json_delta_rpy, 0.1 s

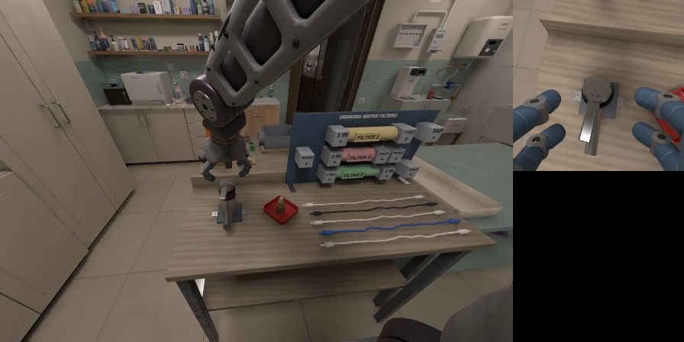R 735 227 223, 48 9 -87, 16 -99 -1, 66, tips 18 -41 146, 18 41 146, -18 41 147, -18 -41 147. Camera 322 181 493, 82 -8 -56, -10 -100 0

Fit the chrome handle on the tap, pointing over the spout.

{"arm": {"position": {"x": -1.9, "y": -1.0, "z": 2.8}, "rotation": {"roll": 0.2, "pitch": -1.7, "yaw": 0.6}, "grip": 0.53}}
